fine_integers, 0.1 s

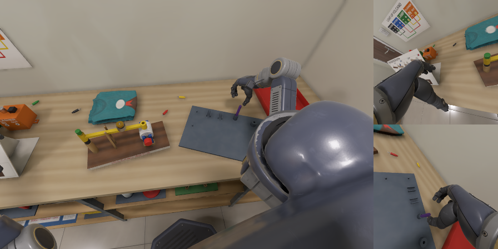R 396 -544 150, -2 1 -100, 100 -10 -2, 48, tips 15 16 124, 24 78 125, 7 79 125, -10 40 66, -22 39 59. L 572 264 259, 0 0 -100, -100 0 0, 96, tips 15 12 123, 21 -106 124, 4 -106 125, -13 -107 122, -28 -104 102. Base. Camera 94 -44 675, 49 -34 -80, -57 -82 0
39583,-54449,15043,-23122,-20976,61,4766,1484,1570,12448,2396,7818,12530,664,7853,12488,-964,3999,6558,-2171,3932,5918,57169,26371,25928,22211,-22213,-41,9600,1504,1199,12308,2111,-10565,12424,400,-10619,12530,-1256,-10691,12154,-2815,-10436,10223,0,0,0

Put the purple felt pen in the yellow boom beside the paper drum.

38740,-55221,15049,-23239,-21082,2,4803,1495,1545,12448,2393,7872,12527,661,7859,12484,-964,4000,6506,-2158,3932,5923,57183,26395,25913,22207,-22207,-36,9600,1501,1199,12308,2112,-10565,12424,400,-10619,12530,-1257,-10691,12154,-2816,-10436,10223,0,-2,-2
